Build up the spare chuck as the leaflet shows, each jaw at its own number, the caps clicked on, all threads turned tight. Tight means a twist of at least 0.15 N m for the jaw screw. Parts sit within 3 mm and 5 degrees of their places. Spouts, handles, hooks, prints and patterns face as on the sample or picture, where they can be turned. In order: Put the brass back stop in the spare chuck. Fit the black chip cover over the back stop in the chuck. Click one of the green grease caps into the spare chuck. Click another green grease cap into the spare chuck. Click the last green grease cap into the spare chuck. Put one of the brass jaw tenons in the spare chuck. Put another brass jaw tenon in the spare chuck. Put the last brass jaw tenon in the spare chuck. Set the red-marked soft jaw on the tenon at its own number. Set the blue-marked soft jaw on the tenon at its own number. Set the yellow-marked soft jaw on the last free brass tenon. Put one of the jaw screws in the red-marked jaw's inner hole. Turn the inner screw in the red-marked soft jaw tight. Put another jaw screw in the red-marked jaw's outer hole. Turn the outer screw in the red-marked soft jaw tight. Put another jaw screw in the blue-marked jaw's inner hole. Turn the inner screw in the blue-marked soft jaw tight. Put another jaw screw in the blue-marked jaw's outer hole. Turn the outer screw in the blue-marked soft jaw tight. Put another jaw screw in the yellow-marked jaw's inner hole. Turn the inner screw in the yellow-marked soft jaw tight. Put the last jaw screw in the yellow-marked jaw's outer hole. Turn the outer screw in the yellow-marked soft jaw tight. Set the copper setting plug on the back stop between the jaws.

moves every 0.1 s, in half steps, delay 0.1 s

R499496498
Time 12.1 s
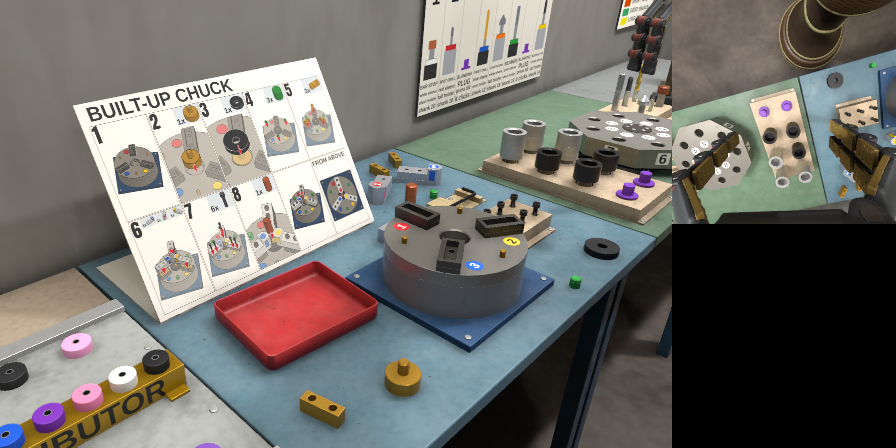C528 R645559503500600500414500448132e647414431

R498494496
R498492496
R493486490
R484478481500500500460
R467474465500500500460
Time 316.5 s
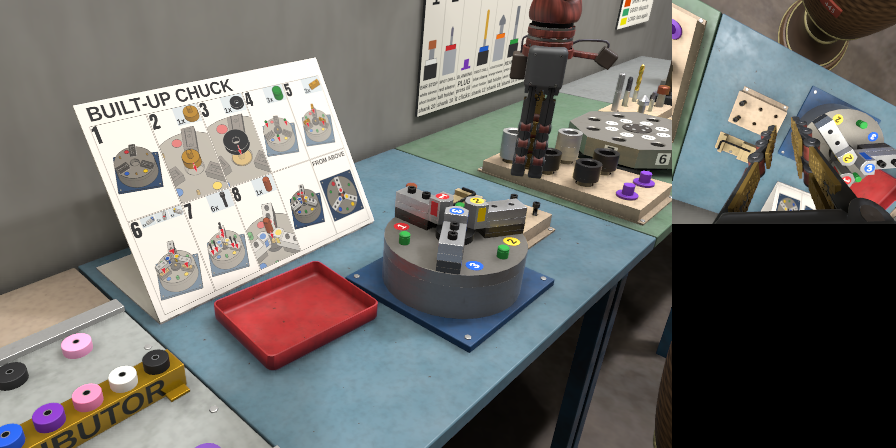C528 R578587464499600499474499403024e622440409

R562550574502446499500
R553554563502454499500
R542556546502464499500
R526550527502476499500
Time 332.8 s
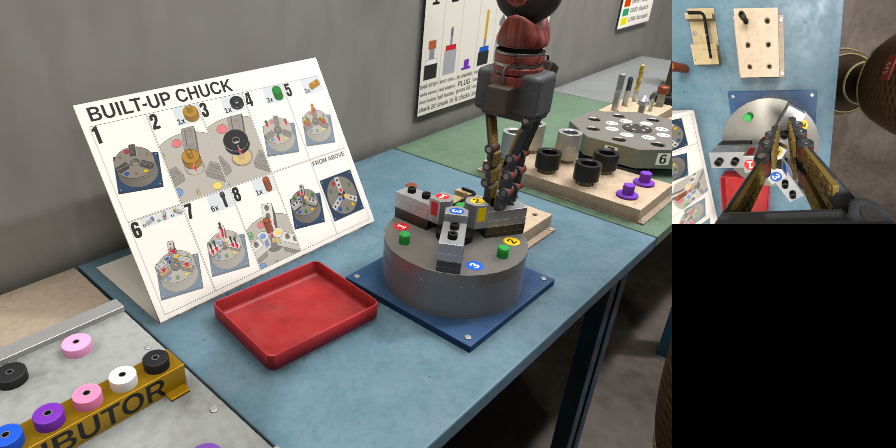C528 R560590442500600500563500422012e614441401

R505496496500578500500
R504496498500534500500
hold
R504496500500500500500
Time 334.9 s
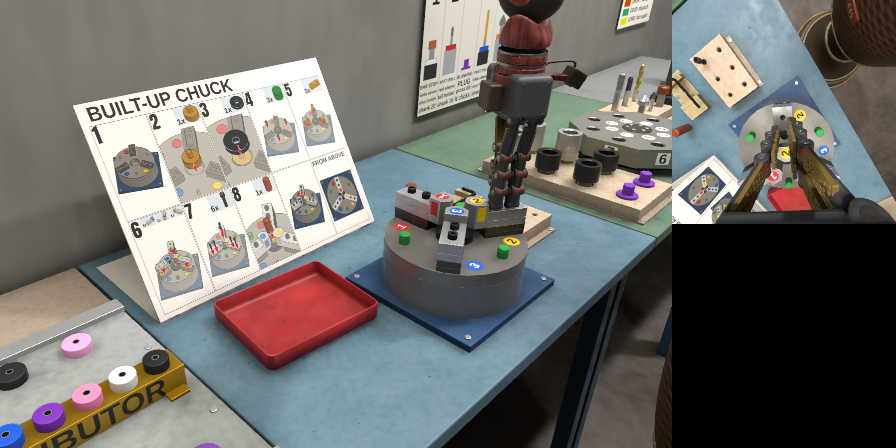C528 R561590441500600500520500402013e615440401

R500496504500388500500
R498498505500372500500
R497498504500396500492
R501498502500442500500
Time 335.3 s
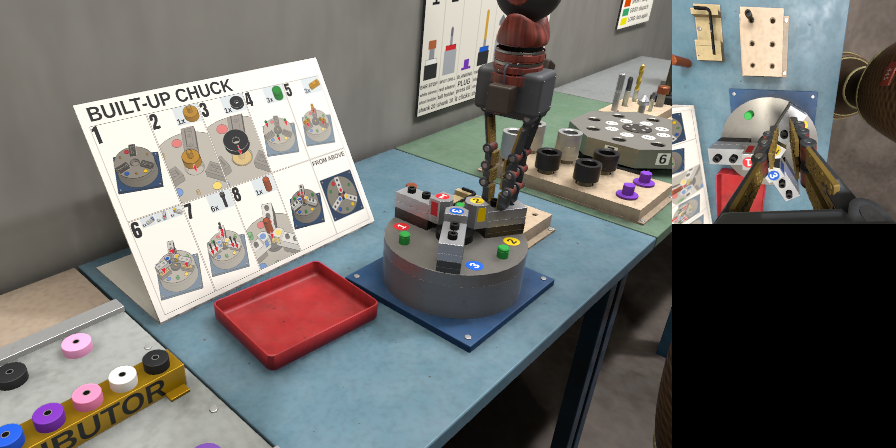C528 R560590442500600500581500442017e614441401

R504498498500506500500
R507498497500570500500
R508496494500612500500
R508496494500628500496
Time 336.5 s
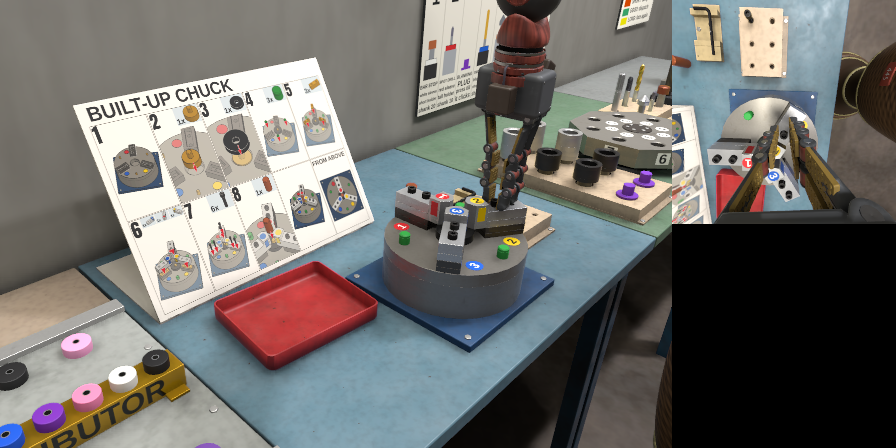C528 R560590442500600500581500441016e614441401

R504496498500506500500
R507496497501570502500
R508496494501612502496
R507496492500628500500
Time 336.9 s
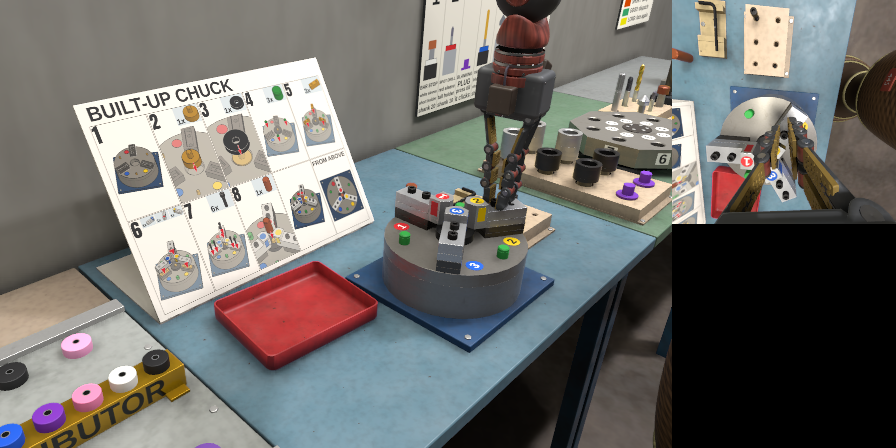C528 R560590442500600501571500429013e614441401

R506494495498604501510
R503494496498558501505
R502494499498494501500
R502494504500430500500
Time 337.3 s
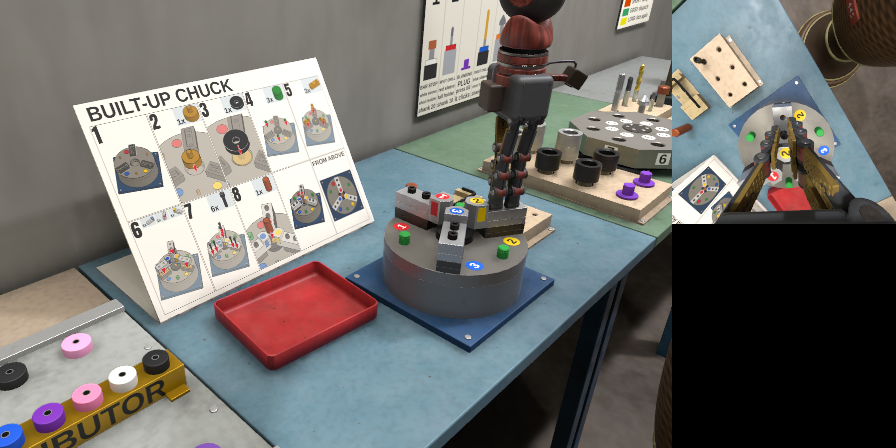C528 R561590441500600500520500402014e615440401

R500496504500388500500
R498498505500372500500
R497500504500396500490
R499498503500442500500
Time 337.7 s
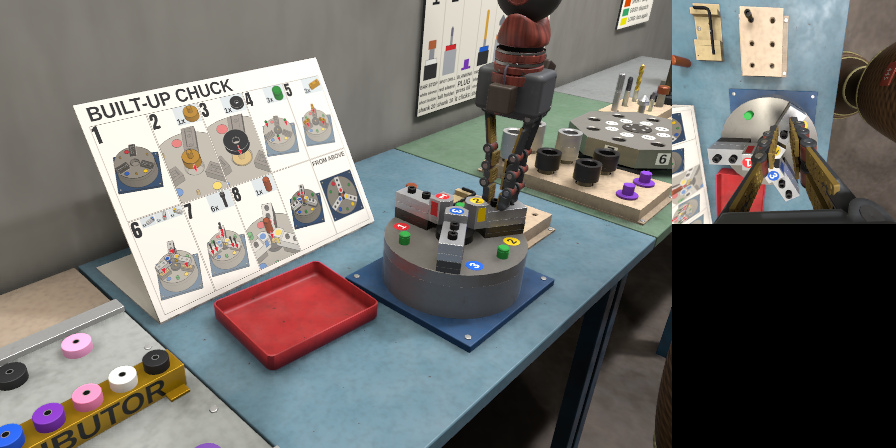C528 R560590442500600500581500442017e614441401

R504498498500506500500
R507496497500570500500
R508496494500612500500
R507496492500628500500
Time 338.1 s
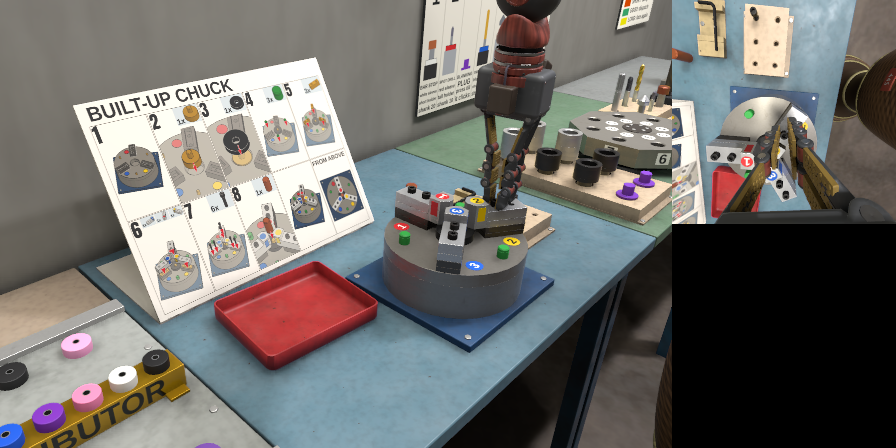C528 R560590442500600500571500429012e614441401

R505494493500604500510
R503494496500558500505
R502494499500494500500
R502496504500430500500
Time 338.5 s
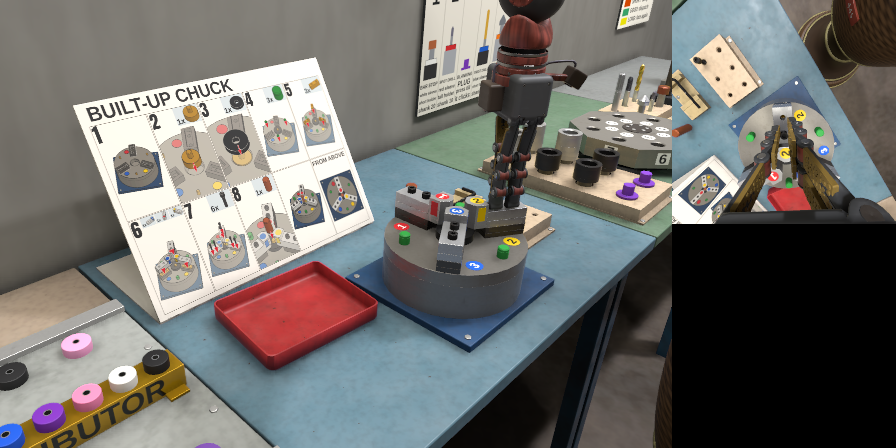C528 R561590441500600500520500402012e615441401

R500496504500388500500
R498498505500372500500
R497498504500396500492
R501498502500440500500
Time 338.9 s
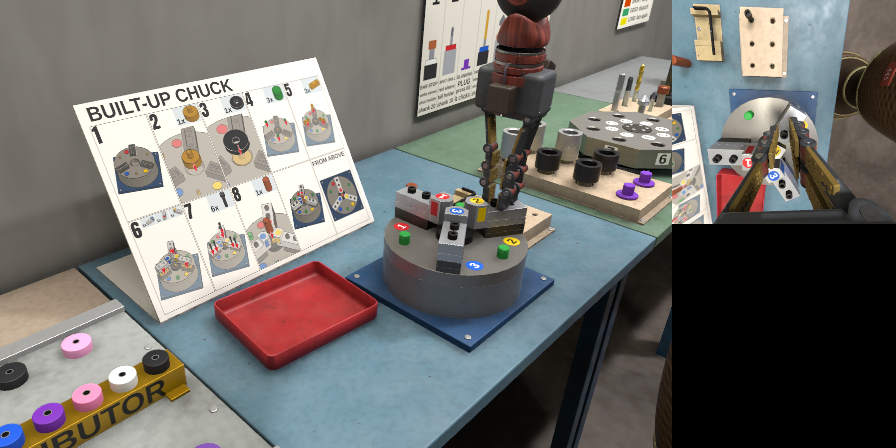C528 R560590442500600500581500442016e614441401

R504498498500506500500
R507496497500570500500
R508496494500612500500
R508496494500628500497
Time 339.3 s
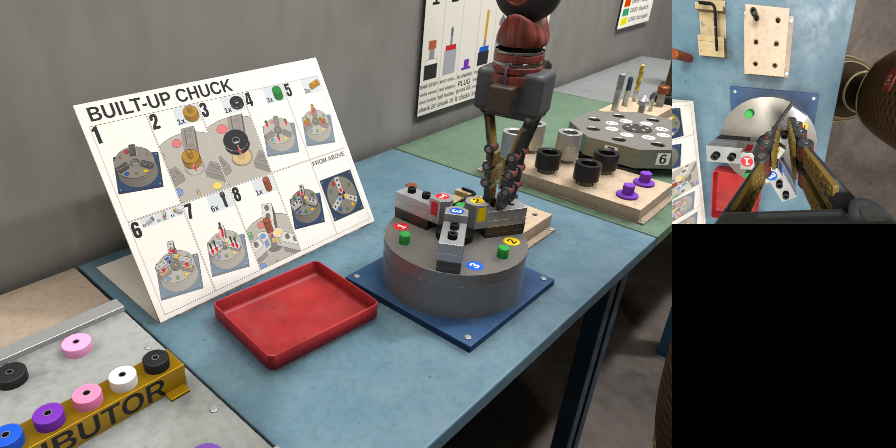C528 R560590442500600500571500430012e614441401

R506496495500604500505
R505494496500560500500
R503496501500494500500
R500498504500430500500
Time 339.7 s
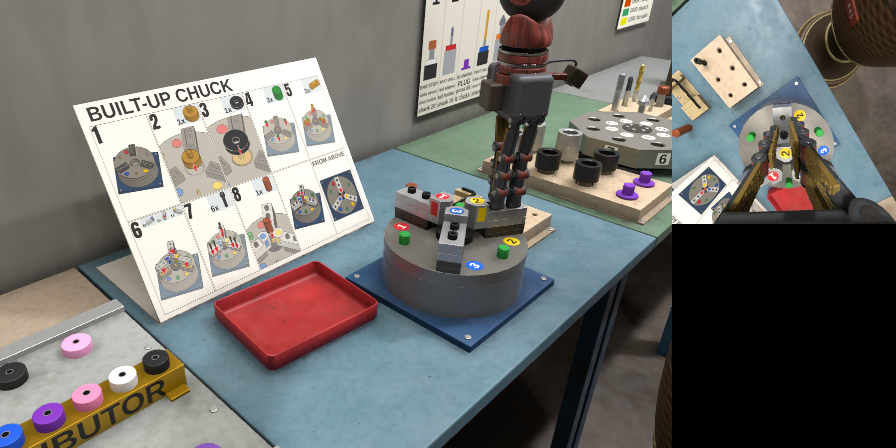C528 R561590441500600500520500402017e615440401

R498500505500388500500
R497498504500372500500
R499498503500396500492
R501496502500440500500
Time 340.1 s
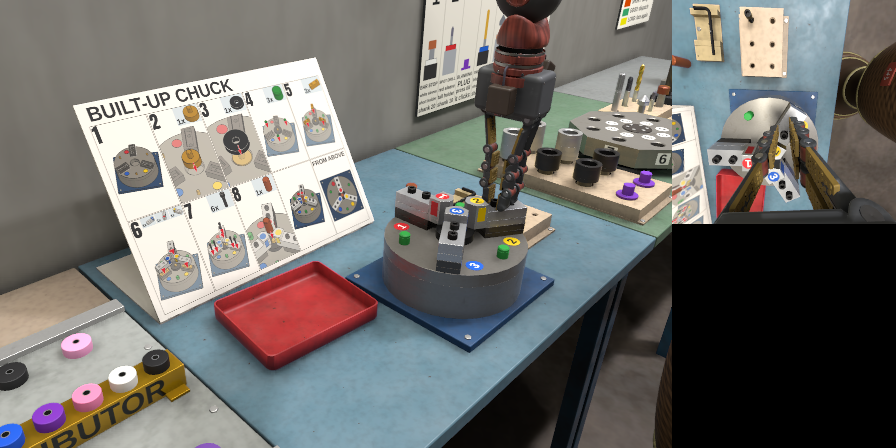C528 R560590442500600500581500442017e614441401

R504496498500506500500
R505496497500570500500
R506496495500612500500
R508496494500628500500
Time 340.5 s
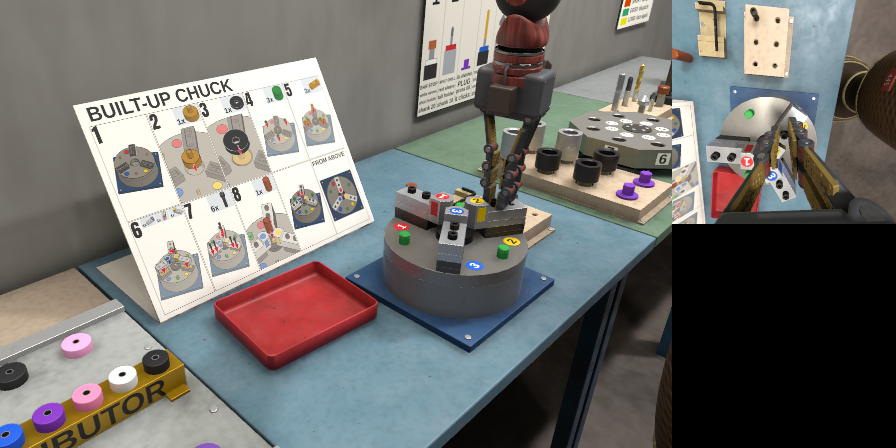C528 R560590442500600500571500430013e614441401

R506496495501602502500
R505496496501554502496
R504496498500516500500
hold
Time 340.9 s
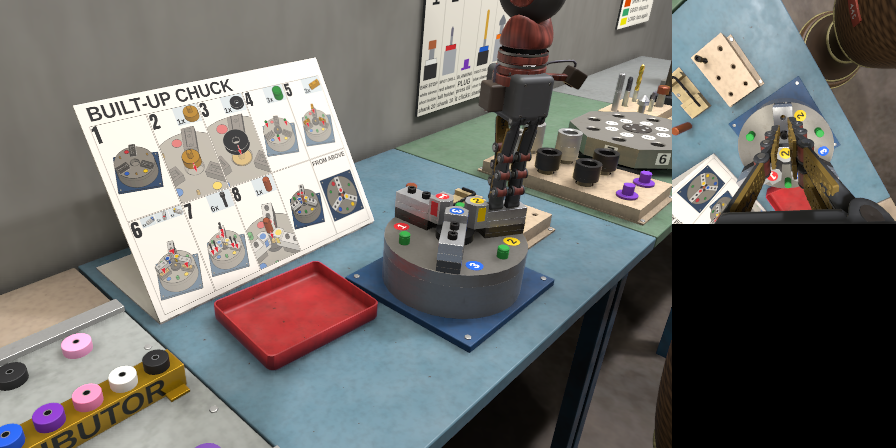C528 R561590441500600501521501402013e615440401

hold
R502494499500502500510
R502494499500496500505
R501494502500454500500
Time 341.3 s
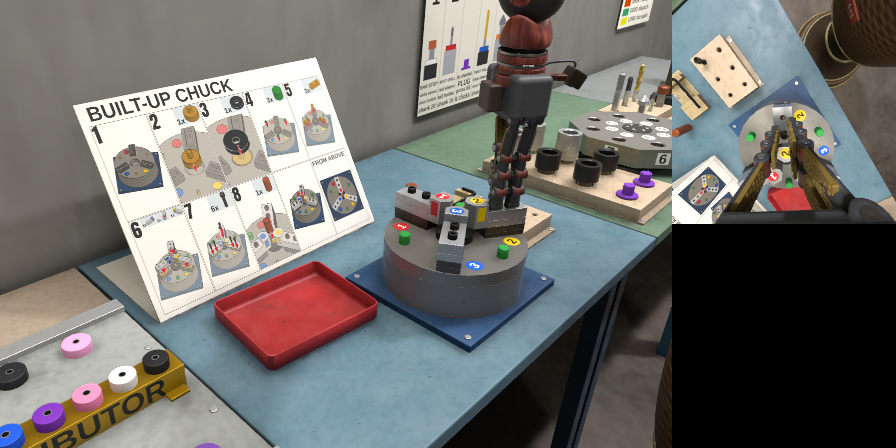C528 R561590441500600500520500402013e615440401

R500496504500406500500
R499498507500378500500
R498500505500380500492
R499498503500418500500
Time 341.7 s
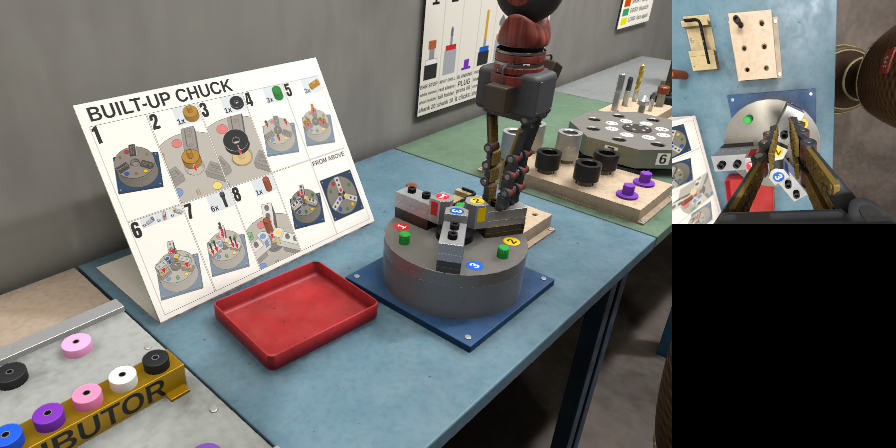C528 R560590442500600500574500433017e614441401

R502496499500470500500
R505496497500540500500
R506496495500594500500
R505496493500622500496
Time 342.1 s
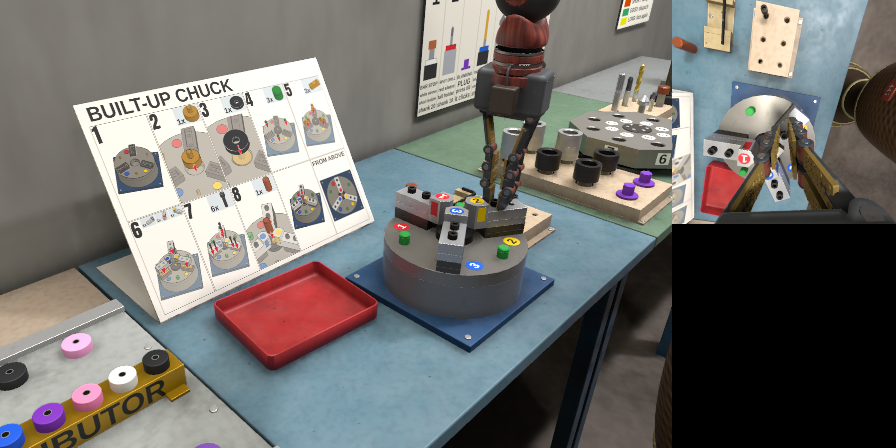C528 R560590442500600500578500437013e614441401

R505494493500620500510
R505494496500582500505
R502494499499530503500
R501494502499460503500
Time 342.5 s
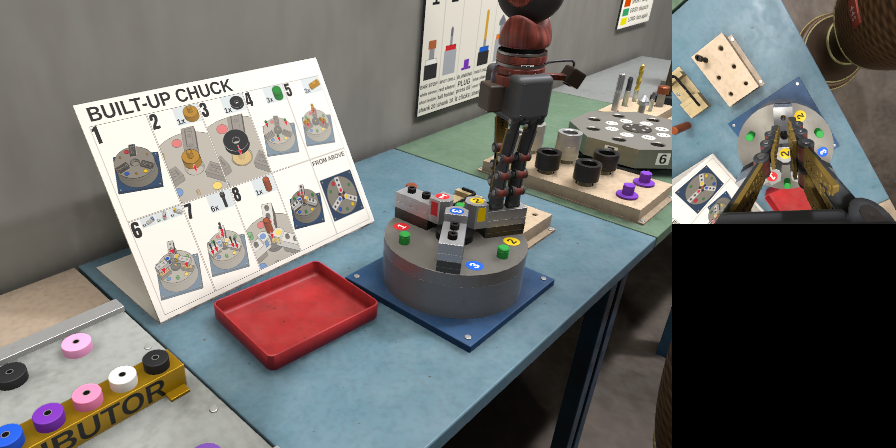C528 R561590441501600500521500402015e614441401

R500496504500406500500
R500498504500378500500
R497500504500380500492
R499498503500418500500
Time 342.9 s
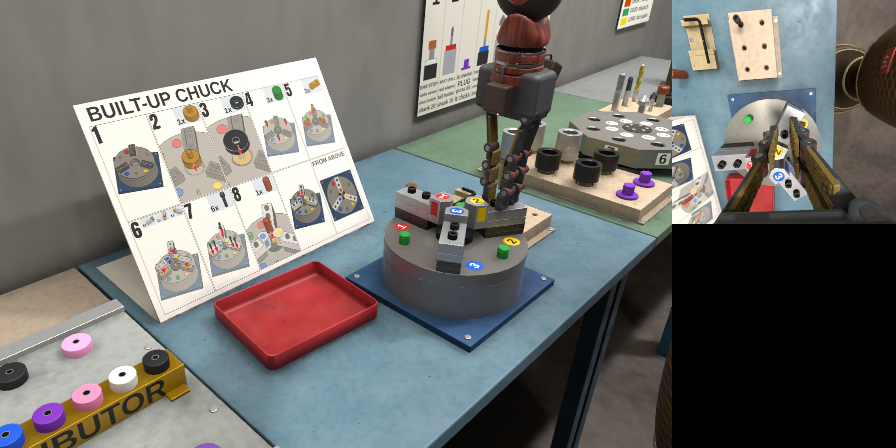C528 R560590442500600500574500433017e614441401

R502498499500470500500
R505498497500540500497
R507498497500594500500
R508498494500622500500
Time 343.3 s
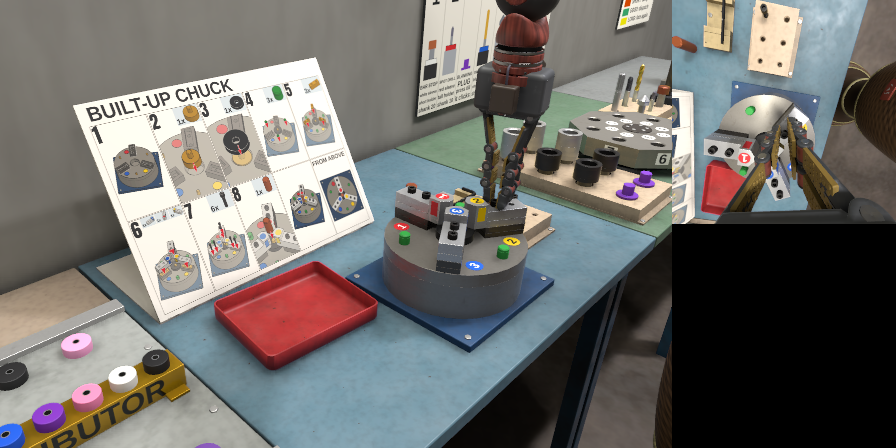C528 R560590442500600500578500437011e614441402

R506496495500620500506
R505496496500582500500
R504496498500530500500
R501498502500462500500
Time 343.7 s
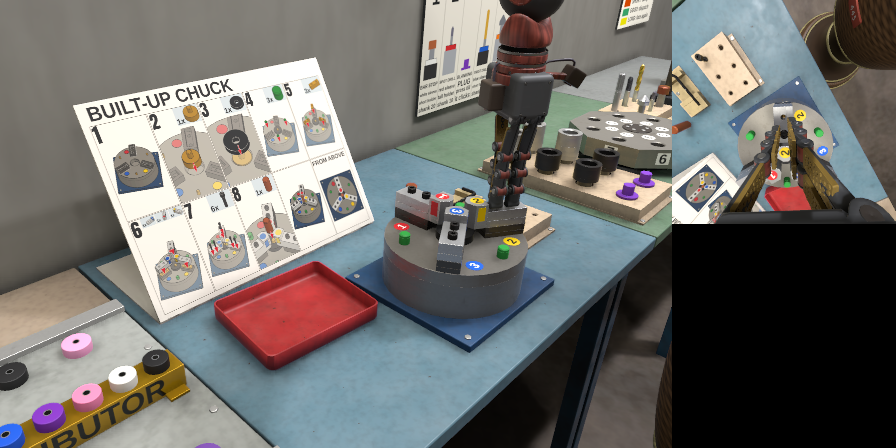C528 R561590441500600500521500402014e615440401

R500498504500406500500
R498498505500376500500
R500498504500380500492
R501498502500418500500
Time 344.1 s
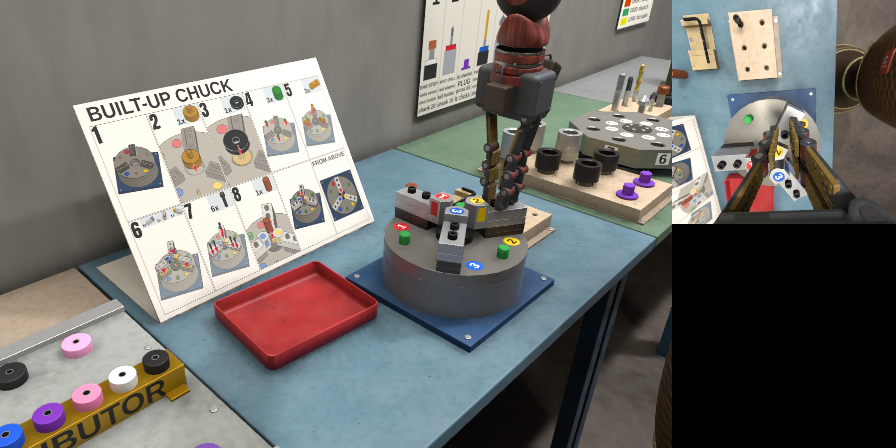C528 R560590442500600500575500433017e614441401

R502496499501470502500
R503496496501540502500
R506496495500594500500
R505496493500622500500
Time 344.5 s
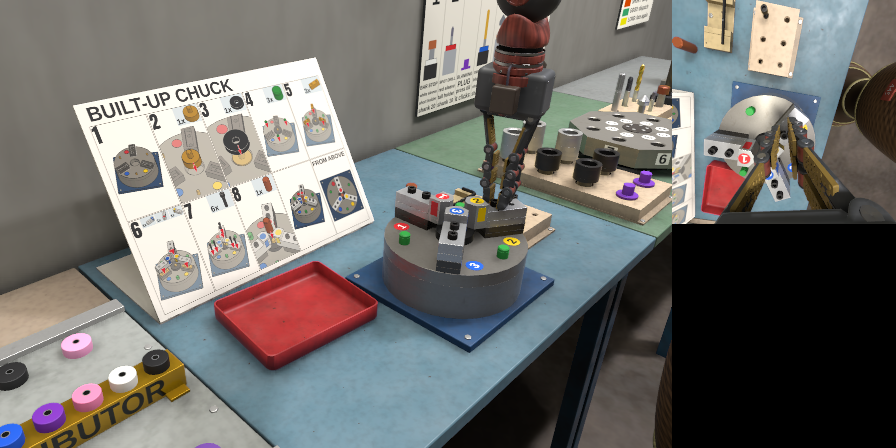C528 R560590442500600500578500437012e614441401

R505496493500622500505
R505494496500582500500
R502494499498530501500
R501494502498460501500
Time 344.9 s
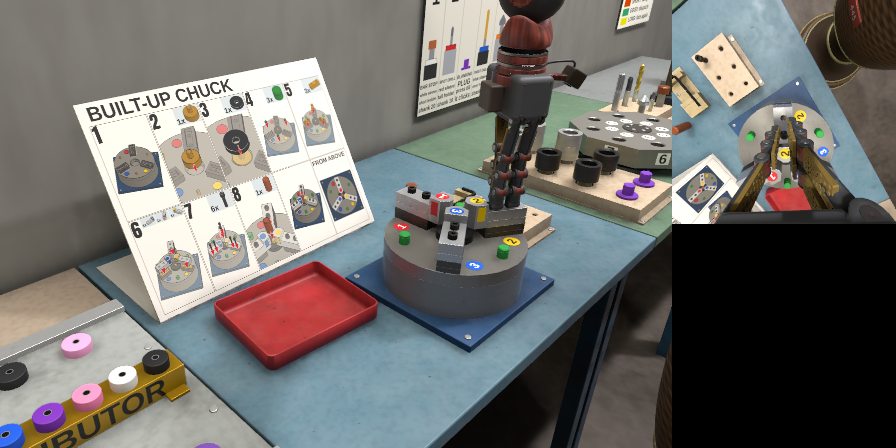C528 R561590441500600501521500402012e615441401

R500496504500406500500
R500500504500378500500
R497500504500380500492
R499498503500418500500
